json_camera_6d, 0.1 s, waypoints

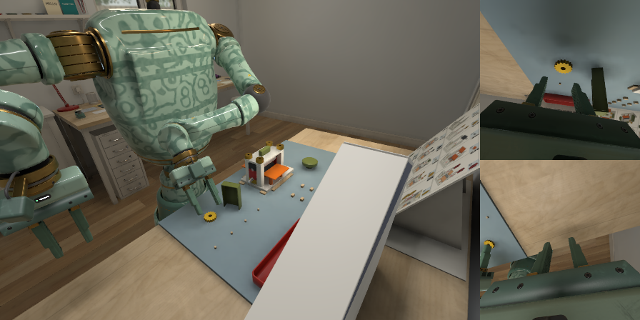R -287 139 387, 7 87 49, -73 38 -57, 34. L -84 121 604, 44 90 -4, 77 -36 52, 48. Base. Camera 450, -7 -87 -49
{"right": {"position": [-0.287, 0.139, 0.387], "rotation": [0.684, 0.313, -0.659, -0.726, 0.379, -0.573], "gripper": 0.034}, "left": {"position": [-0.084, 0.121, 0.604], "rotation": [-0.454, 0.262, 0.852, 0.774, -0.358, 0.523], "gripper": 0.048}, "base": [0.000, 0.000, 0.000]}

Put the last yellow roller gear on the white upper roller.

{"right": {"position": [-0.287, 0.139, 0.387], "rotation": [0.685, 0.310, -0.660, -0.726, 0.374, -0.578], "gripper": 0.034}, "left": {"position": [-0.084, 0.120, 0.604], "rotation": [-0.463, 0.257, 0.848, 0.770, -0.359, 0.528], "gripper": 0.048}, "base": [0.000, 0.000, 0.000]}
